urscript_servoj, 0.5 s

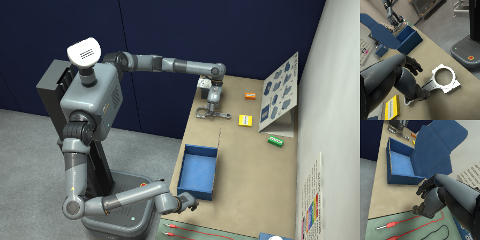R joints 9 60 -11 111 79 -66 -30, 529 -299 934, 0 0 -100, 59 80 0, 32, tips 17 23 123, 26 71 125, 6 71 125, -15 71 121. L joints 24 50 -12 77 89 -91 -84, 539 370 874, 1 0 -100, 0 100 0, 55, tips 17 -11 123, 27 -82 124, 6 -83 125, -13 -40 67. Torso joints 706. Base. Camera 709 -998 2406, -16 62 -77, 97 23 -2
servoj([0.1577, 1.0435, -0.1936, 1.9313, 1.3801, -1.1551, -0.5166]) # right
rq_move(171) # right
set_thumb([0.017, 0.023, 0.123]) # right
set_index([0.026, 0.071, 0.125]) # right
set_middle([0.006, 0.071, 0.125]) # right
set_ring([-0.015, 0.071, 0.121]) # right
servoj([0.4163, 0.8725, -0.2126, 1.3455, 1.5522, -1.5848, -1.4601]) # left
rq_move(108) # left
set_thumb([0.017, -0.011, 0.123]) # left
set_index([0.027, -0.082, 0.124]) # left
set_middle([0.006, -0.083, 0.125]) # left
set_ring([-0.013, -0.040, 0.067]) # left
set_torso([0.706])
set_base([0.000, 0.000, 0.0000])

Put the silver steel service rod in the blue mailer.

rq_move(170) # right
set_thumb([0.017, 0.022, 0.124]) # right
servoj([0.4185, 0.8052, -0.2560, 1.2170, 1.5035, -1.5099, -1.5516]) # left
set_middle([0.006, -0.082, 0.125]) # left
